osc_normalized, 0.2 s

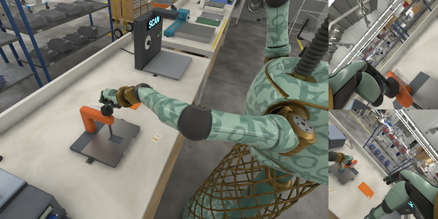R 339 -76 550, 0 0 -100, 100 0 0, 81, tips 13 -10 103, 18 89 104, 3 90 105. L 592 149 201, 34 -3 -94, -94 6 -34, 0, tips 17 -38 68, 14 -44 106, 5 -36 63. Camera 257 555 659, 22 -71 -67, -93 -36 8

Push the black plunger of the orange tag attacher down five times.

[0.002, 0.000, -0.001, -0.001, -0.003, 0.000, -1.00, 0.000, 0.000, 0.000, 0.000, 0.000, 0.000, 0.000, 0.000, 0.000, 0.001, -0.001, -0.001, 0.000, 0.000, 0.000, 1.00, 0.000, 0.000, 0.000, 0.004, 0.032, -0.011, 0.000, 0.000, 0.000]
